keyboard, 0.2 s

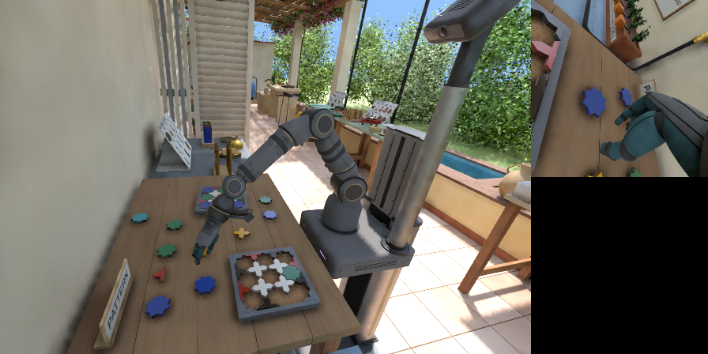R -141 506 515, -20 97 11, -44 1 -90, 20, tips 13 17 105, 13 62 106, 5 36 62. Base. Camera 561, 3 43 90, 100 -7 0

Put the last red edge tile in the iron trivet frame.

> a22 s7 q8 j2
